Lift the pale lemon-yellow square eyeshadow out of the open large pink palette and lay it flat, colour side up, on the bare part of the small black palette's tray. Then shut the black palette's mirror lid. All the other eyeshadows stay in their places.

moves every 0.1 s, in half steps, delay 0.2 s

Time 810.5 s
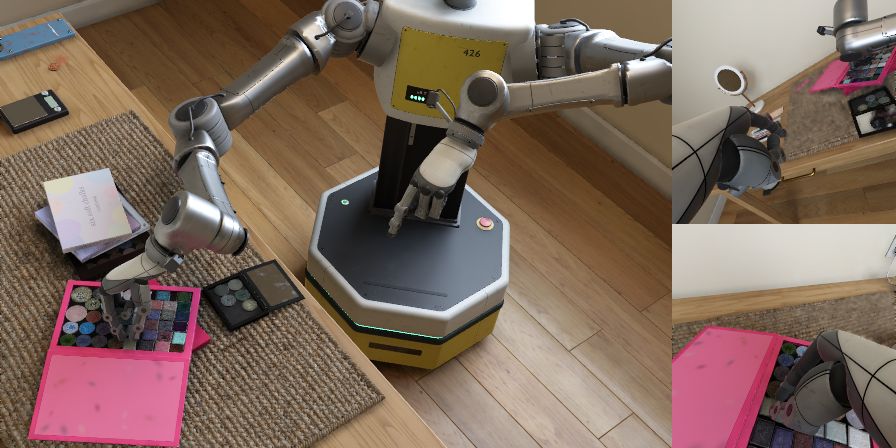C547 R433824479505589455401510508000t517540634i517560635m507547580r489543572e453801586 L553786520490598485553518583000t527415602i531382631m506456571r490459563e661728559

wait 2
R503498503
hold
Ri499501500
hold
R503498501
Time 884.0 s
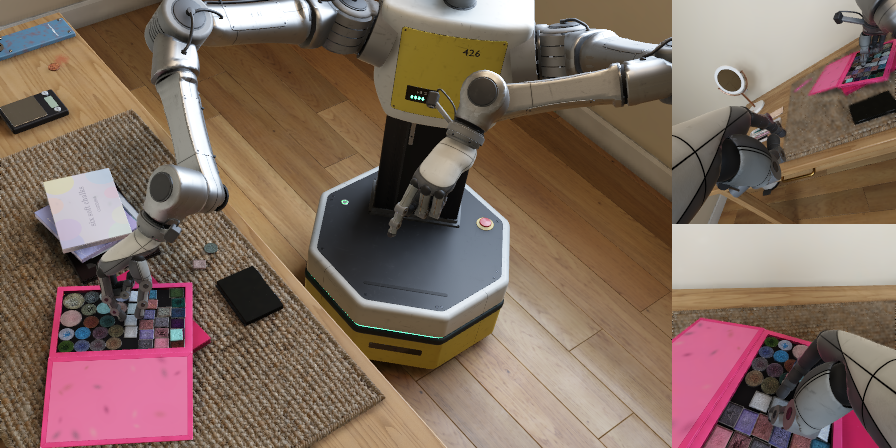C547 R432823489515589457401512489004t516536635i517565635m507548580r489544571e444753602 L553786520490598485553518583000t527415602i531382631m506456571r490459563e661728559

R501500502
R503502503
hold
R505498502
R505498502
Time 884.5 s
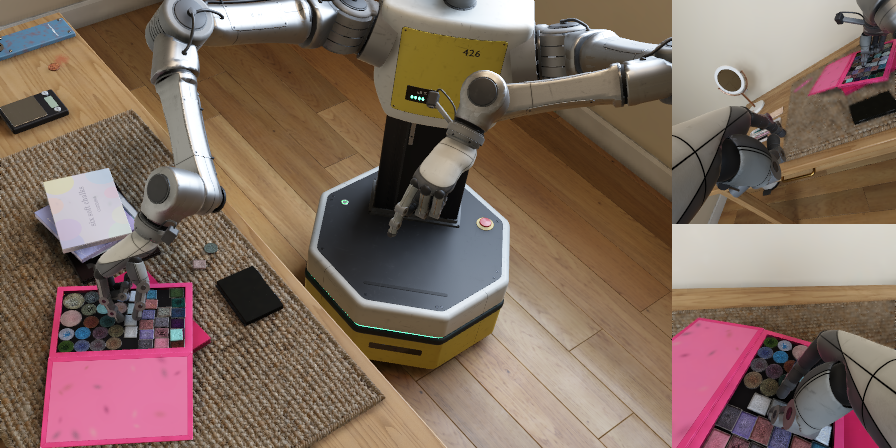C547 R431823489515589457401512489004t516536635i517565635m507548580r489544571e444753601 L553786520490598485553518583000t527415602i531382631m506456571r490459563e661728559

R505498502
hold
hold
R503498503
hold
R503496501
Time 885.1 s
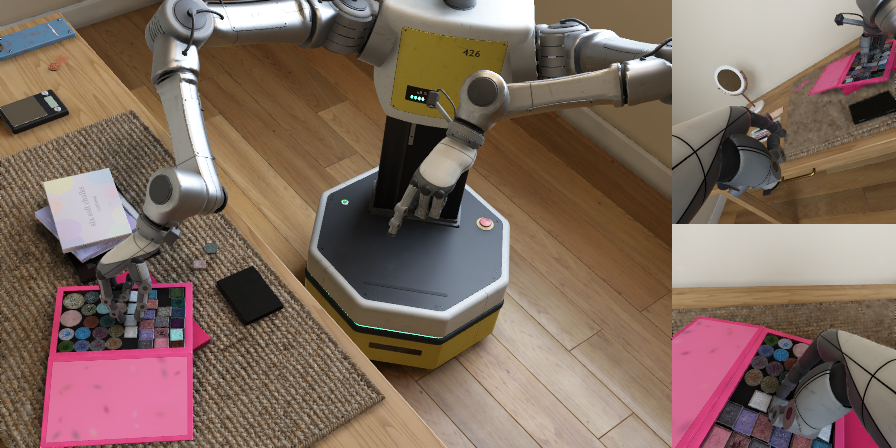C547 R432824489515589457401512489004t516536635i517565635m507548580r489544571e444753601 L553786520490598485553518583000t527415602i531382631m506456571r490459563e661728559

R503496501
hold
hold
R503496503
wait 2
R503498501
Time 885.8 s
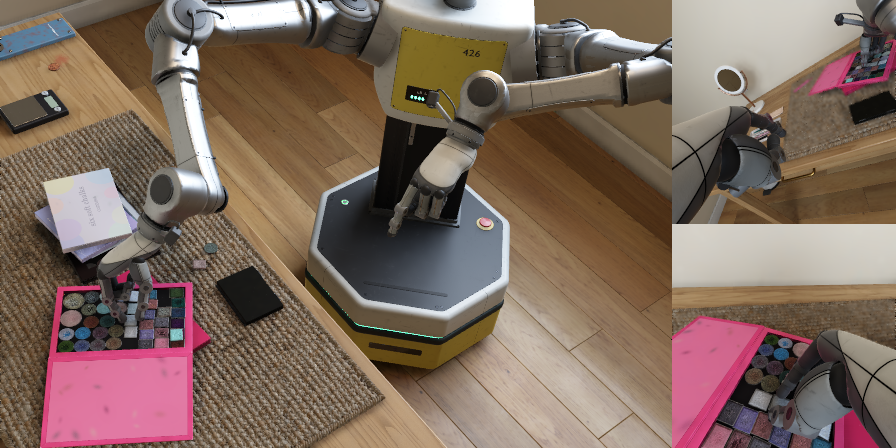C547 R432823490515589457401512489004t516536635i517565635m507548580r489544571e444753601 L553786520490598485553518583000t527415602i531382631m506456571r490459563e661728559

R504498500
hold
hold
hold
R503496503i500499500
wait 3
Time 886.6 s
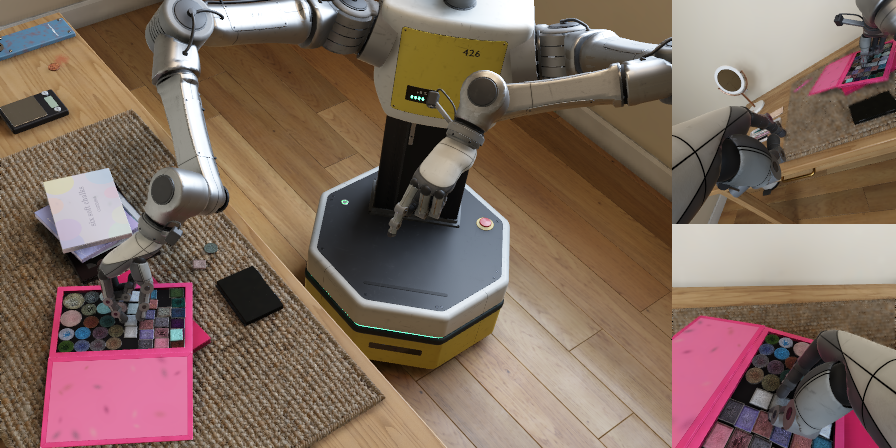C547 R433823489515589457401512489004t516536635i517565636m507548580r489544571e444753601 L553786520490598485553518583000t527415602i531382631m506456571r490459563e661728559

hold
hold
R505496502
hold
hold
hold
R503498501
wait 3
R503496503
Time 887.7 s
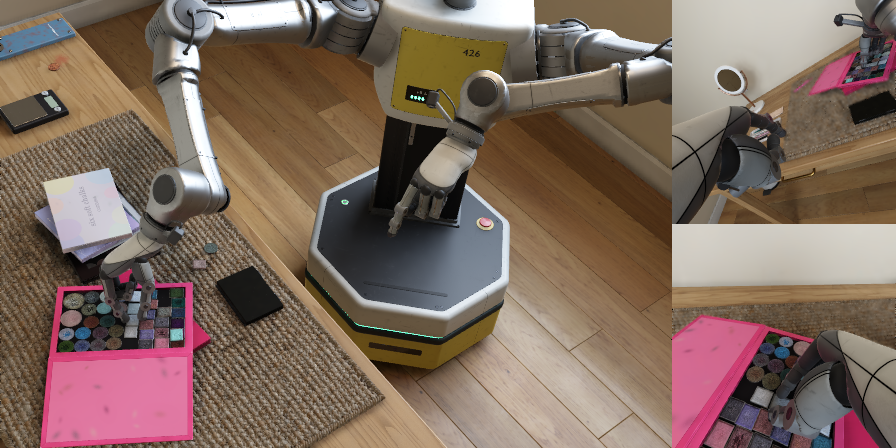C547 R433823489515589457401512489004t516536635i517565636m507548580r489544571e444753601 L553786520490598485553518583000t527415602i531382631m506456571r490459563e661728559

hold
R503496501
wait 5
R503498503
hold
Ri500499500
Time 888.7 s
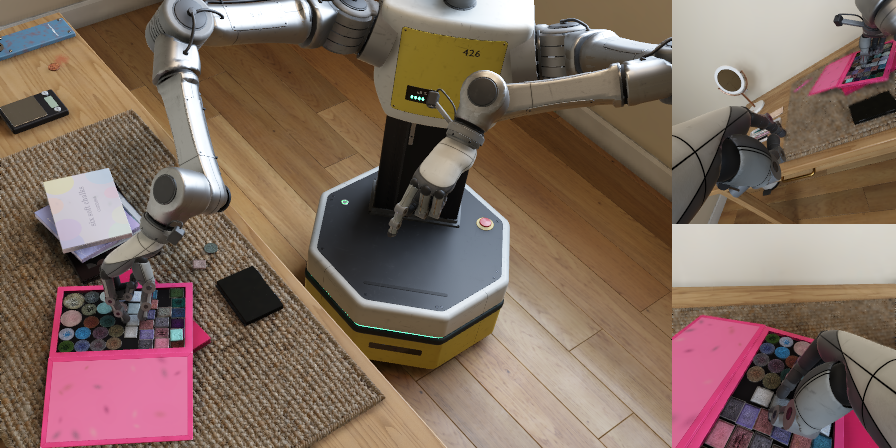C547 R434823490515589457401512489004t516536635i517565636m507548580r489544571e444753601 L553786520490598485553518583000t527415602i531382631m506456571r490459563e661728559

R503496501
hold
R504496500
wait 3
R503496503
hold
hold
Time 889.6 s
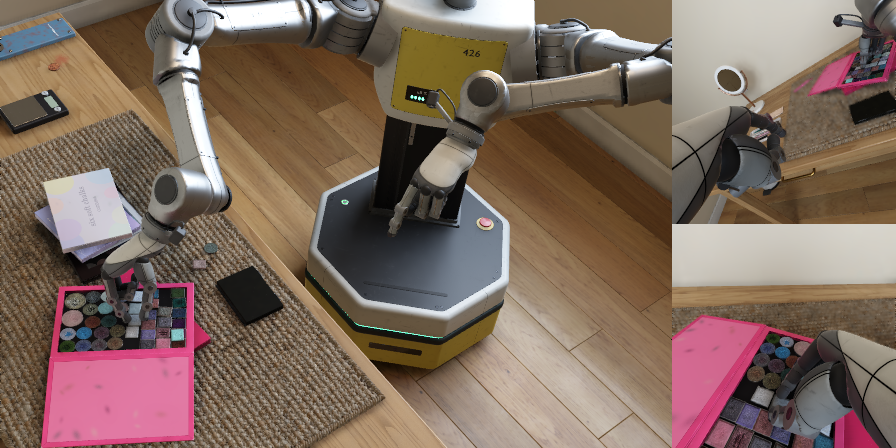C547 R434823489515589457401512489003t516536635i517564636m507548580r489544571e444753601 L553786520490598485553518583000t527415602i531382631m506456571r490459563e661728559

hold
hold
R503498503
hold
hold
R503496501
R504496500
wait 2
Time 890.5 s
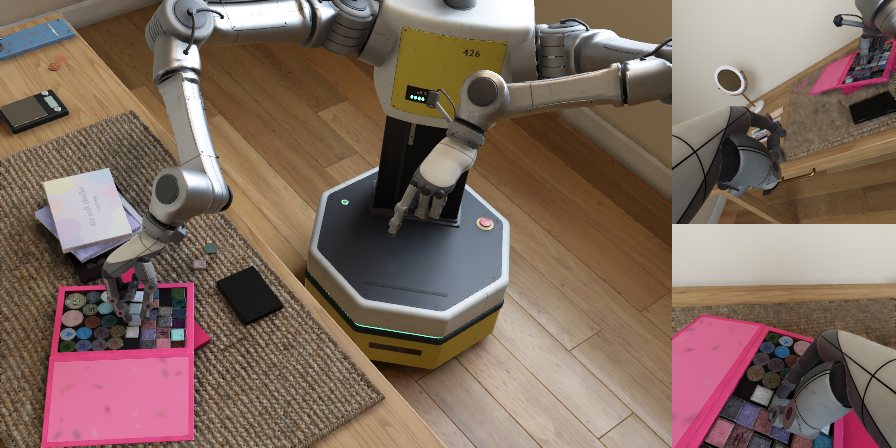C547 R434823490515589457401512489004t516536635i517565636m507548580r489544571e444753601 L553786520490598485553518583000t527415602i531382631m506456571r490459563e661728559

hold
hold
R501496502
R501494502
R501492502
R501490502
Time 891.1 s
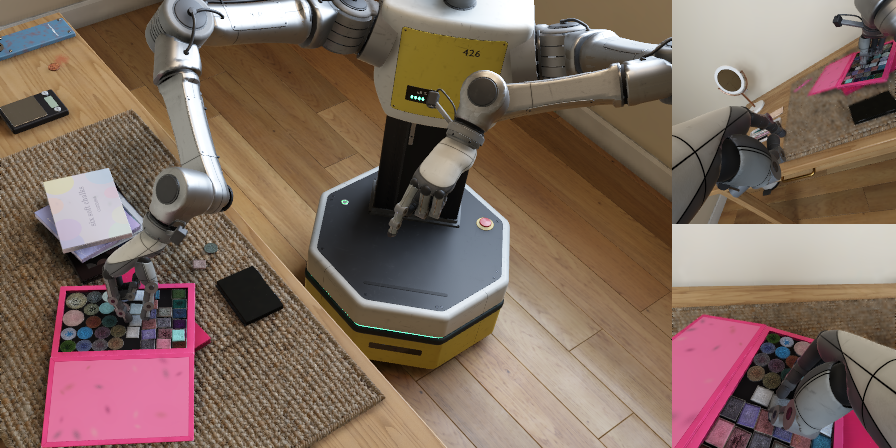C547 R435823490515589457401512489004t516536635i517565636m507548580r489544571e444753601 L553786520490598485553518583000t527415602i531382631m506456571r490459563e661728559

R501490502
hold
hold
hold
R511494511
R518492518501500497500
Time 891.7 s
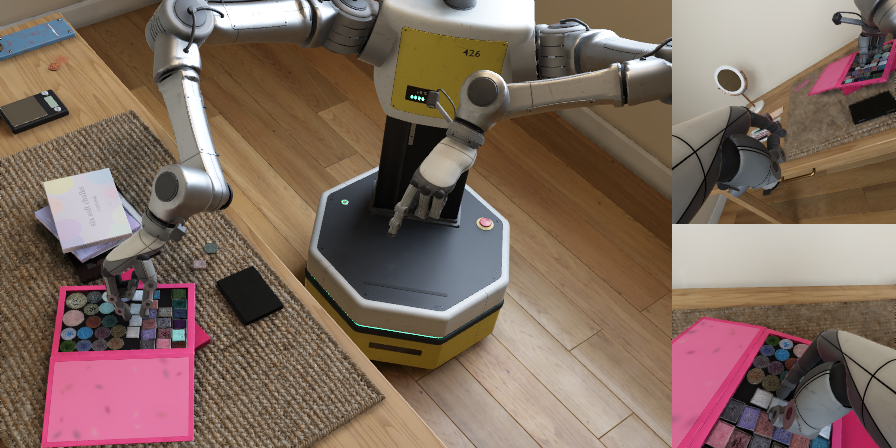C547 R434822490515589457401512489004t516536635i517565636m507548580r489544571e444753602 L553786520490598485553518583000t527415602i531382631m506456571r490459563e661728559

R526490526500500496500
R528490532500500496500
R532494535500500496500
R533496534502500495500
R533500534502500495500e495490515
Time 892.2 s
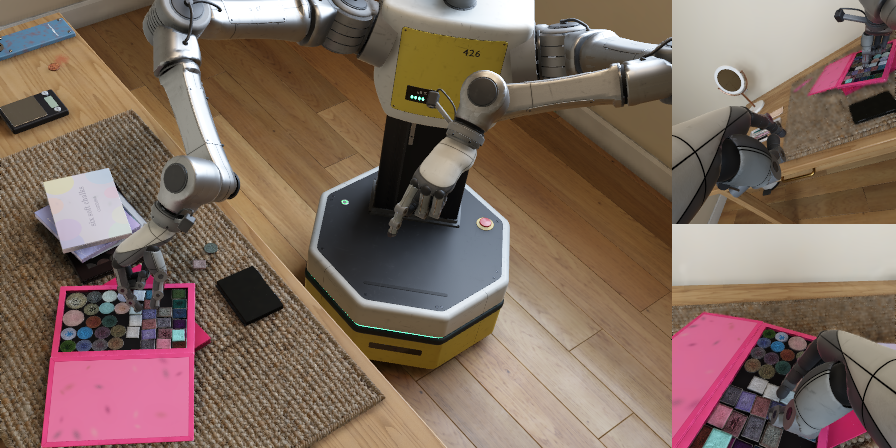C547 R440820495518589457402514489003t516536635i517565636m507548580r489544571e441751607 L553786520490598485553518583000t527415602i531382631m506456571r490459563e661728559

R533502532502500495500
R527502528500500496500
R522502521
R515502515501500497500
R512502513
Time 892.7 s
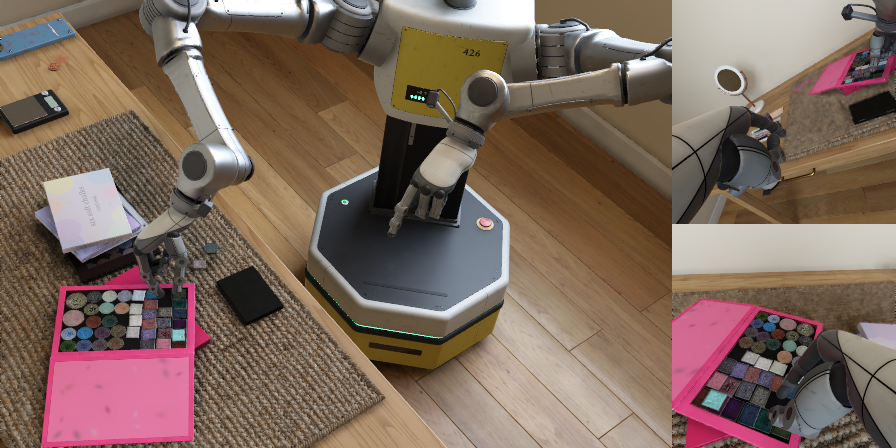C547 R448821503521588458402518490003t516536635i517565636m507548580r489544571e439749612 L553786520490598485553518583000t527415602i531382631m506456571r490459563e661728559

R508500508
hold
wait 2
R503498501
R504500498
hold
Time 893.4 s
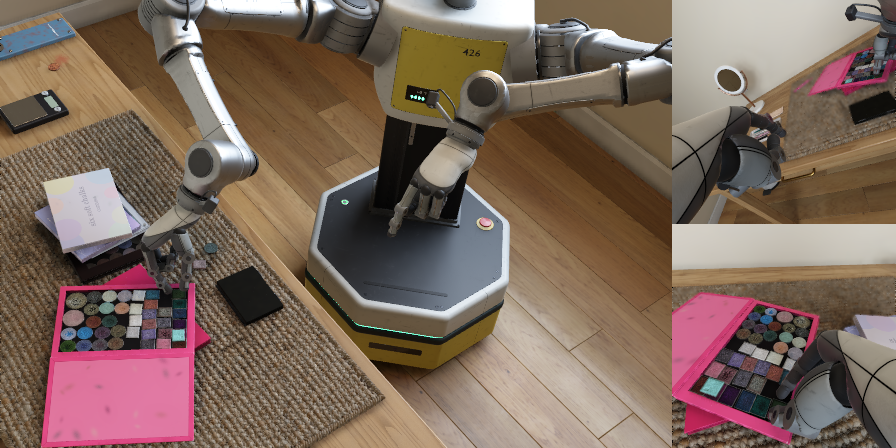C547 R449822505522588458402520490003t516536635i517565636m507548580r489544571e439749612 L553786520490598485553518583000t527415602i531382631m506456571r490459563e661728559

R502500499
R502500499
R504502498
hold
R503500501
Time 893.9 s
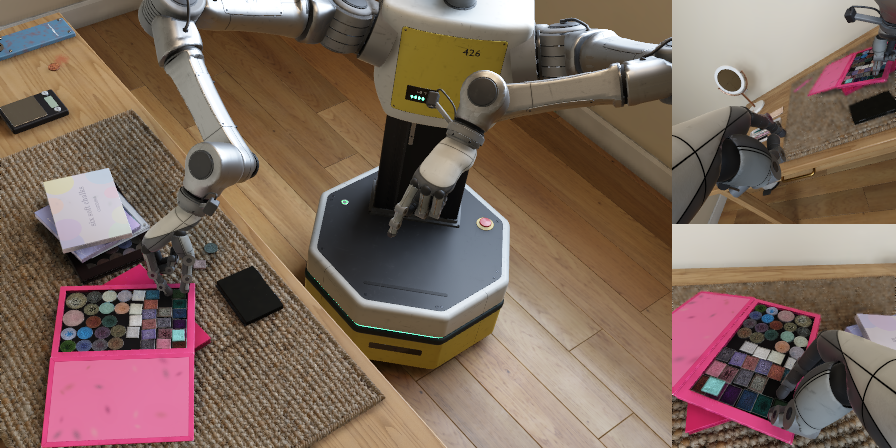C547 R450823504522588458402520490003t516536635i517565636m507548580r489544571e439750611 L553786520490598485553518583000t527415602i531382631m506456571r490459563e661728559

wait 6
R503498501
hold
hold
R503496503
R505496502
hold
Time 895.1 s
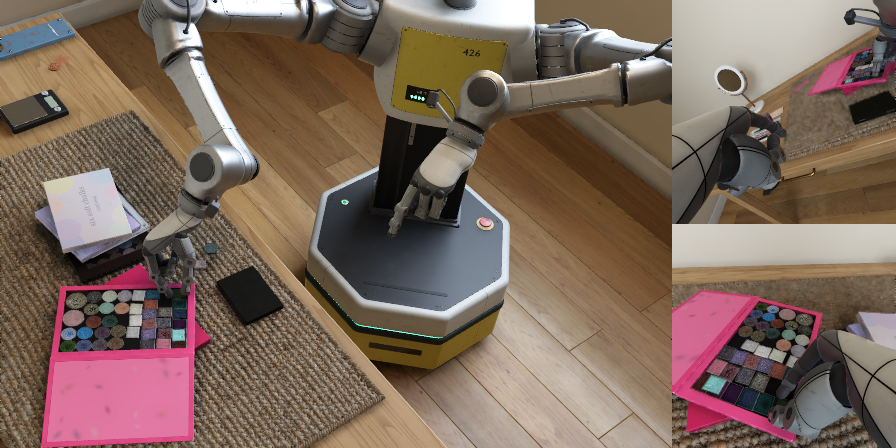C547 R450823504522588458402520490003t516536635i517565636m507548580r489544571e439750611 L553786520490598485553518583000t527415602i531382631m506456571r490459563e661728559

hold
hold
hold
R503498503
hold
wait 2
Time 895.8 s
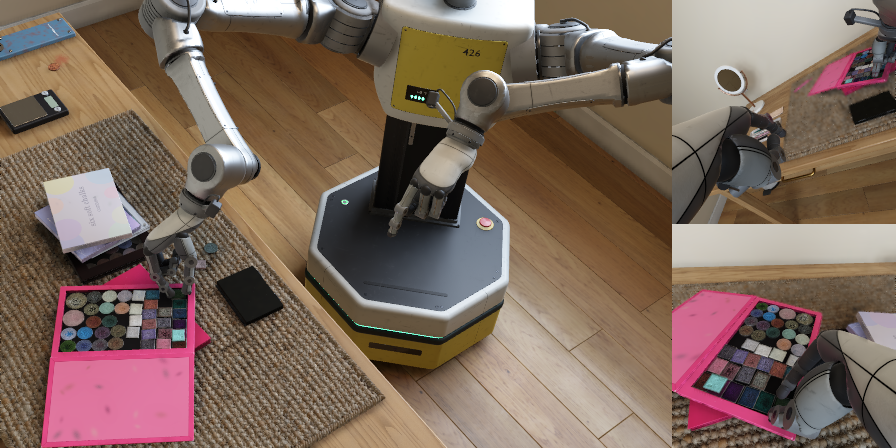C547 R451823504522588458402520490003t516536635i517565636m507548580r489544571e439750611 L553786520490598485553518583000t527415602i531382631m506456571r490459563e661728559

R503496501
hold
hold
R503498503
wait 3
R503496503
hold
hold
R504498500
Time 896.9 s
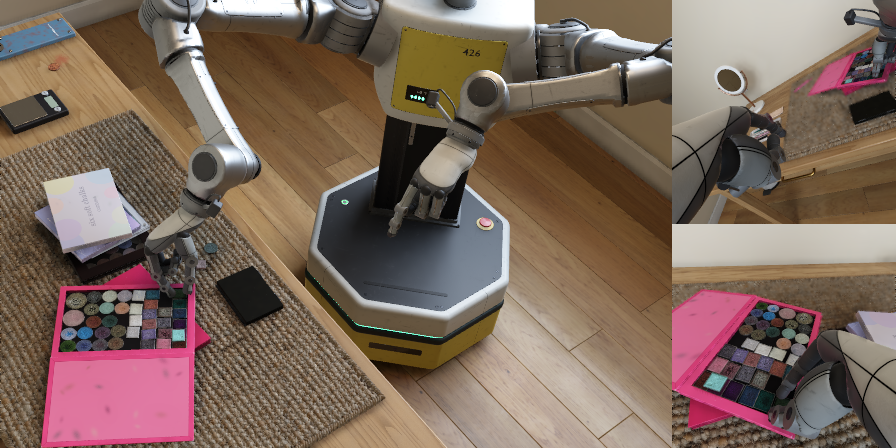C547 R451823505522588458402520490004t516536635i517565636m507548580r489544571e439750611 L553786520490598485553518583000t527415602i531382631m506456571r490459563e661728559

hold
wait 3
R503496503
hold
hold
hold
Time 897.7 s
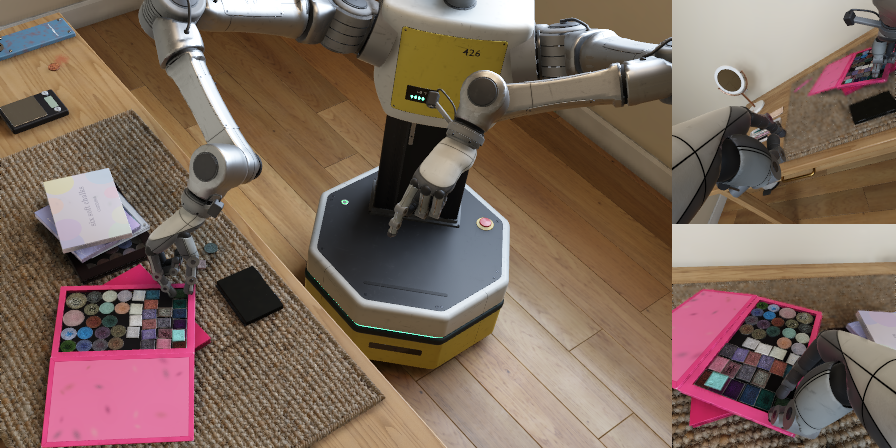C547 R452823505522588458402520490004t516536635i517565636m507548580r489544571e440750611 L553786520490598485553518583000t527415602i531382631m506456571r490459563e661728559

hold
hold
R503498503
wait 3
R500496500
R497496499
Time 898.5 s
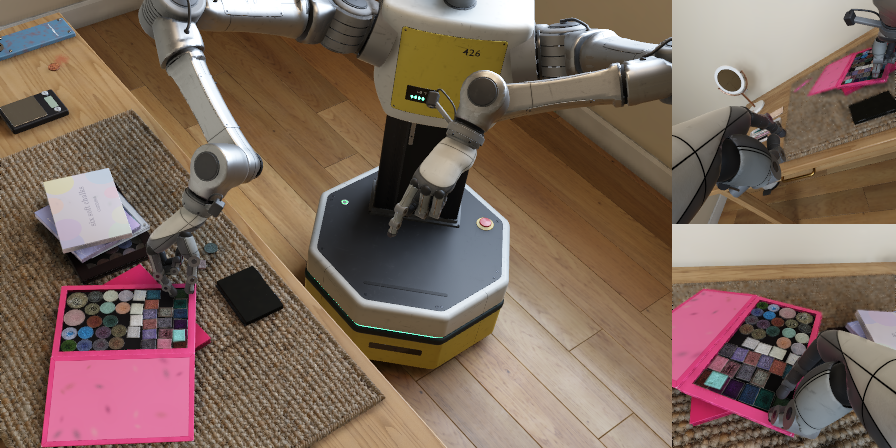C547 R452823505522588458402519490004t516536635i517565636m507548580r489544571e439750611 L553786520490598485553518583000t527415602i531382631m506456571r490459563e661728559

R496494495
R496494491
R497494486
R497496482
R501498482
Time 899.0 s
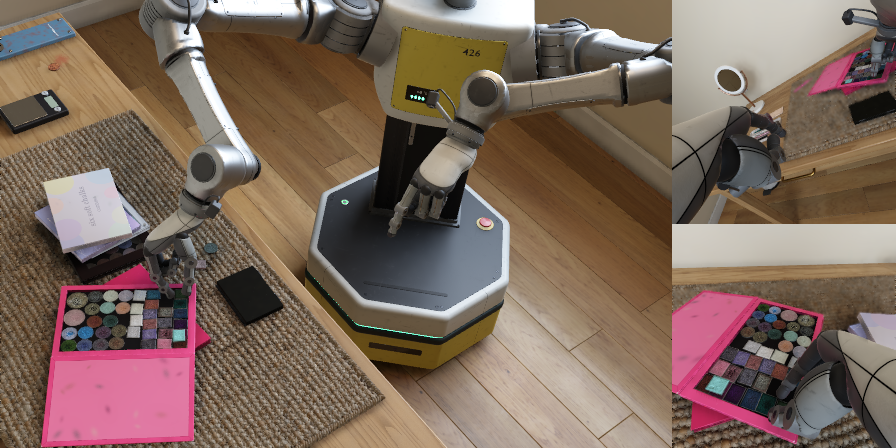C547 R450823503522588458402520490003t516536635i517565636m507548580r489544571e440750610 L553786520490598485553518583000t527415602i531382631m506456571r490459563e661728559

R503500486
R505500491
R505498496
R506498500e507496491
hold
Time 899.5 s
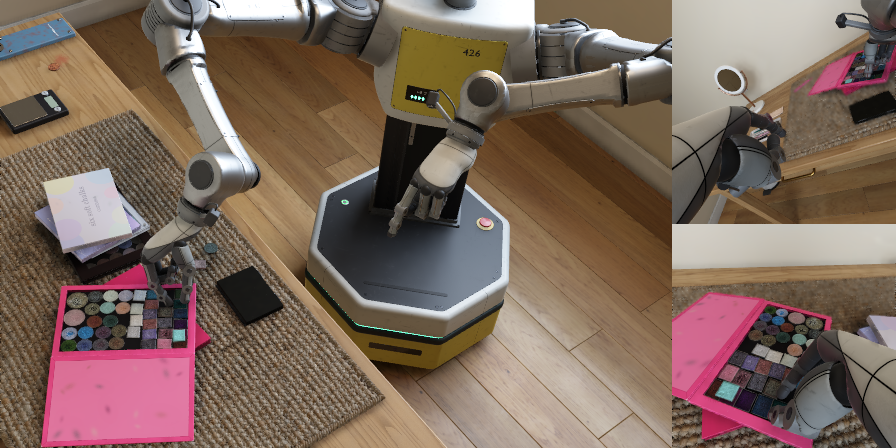C547 R451823499522588458402520490003t516536635i517565636m507548580r489544571e442750607 L553786520490598485553518583000t527415602i531382631m506456571r490459563e661728559

hold
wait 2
R503498503
hold
R504500500
hold
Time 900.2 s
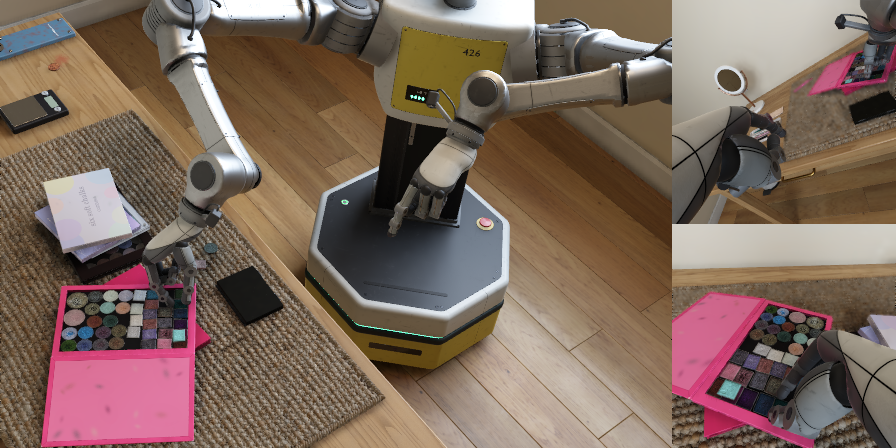C547 R451823499522588458402519490003t516536635i517564636m507548580r489544571e442750606 L553786520490598485553518583000t527415602i531382631m506456571r490459563e661728559

hold
R503498503i500501500
hold
hold
Ri499501500
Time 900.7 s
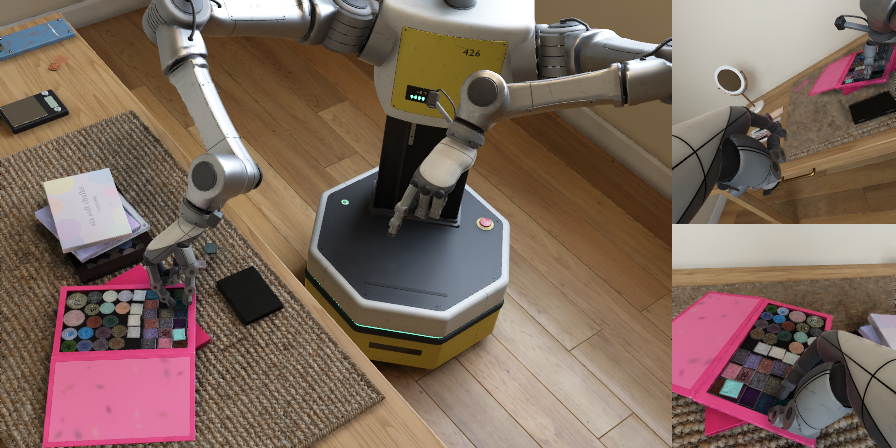C547 R452823499522588458402519490003t516536635i517564636m507548580r489544571e442750606 L553786520490598485553518583000t527415602i531382631m506456571r490459563e661728559

hold
Ri499502500
R503496503
hold
R503498501
R504498500i500499500
hold
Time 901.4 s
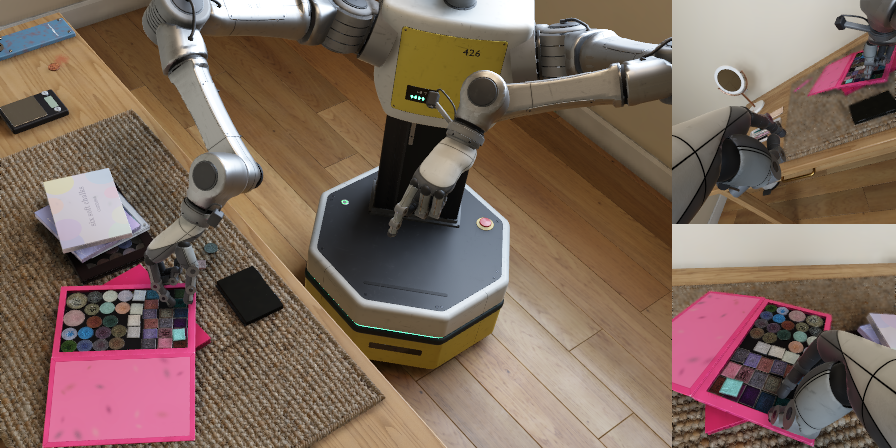C547 R452823499522588458402519490004t516536635i517566635m507548580r489544571e442750606 L553786520490598485553518583000t527415602i531382631m506456571r490459563e661728559

hold
hold
hold
R503496503
hold
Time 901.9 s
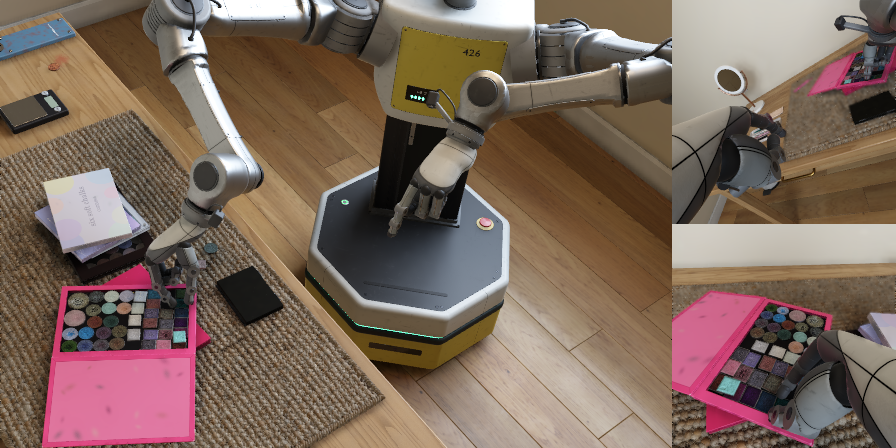C547 R452823499522588458402520490003t516536635i517565636m507548580r489544571e442750606 L553786520490598485553518583000t527415602i531382631m506456571r490459563e661728559

hold
hold
hold
R503498503
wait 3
R500496500
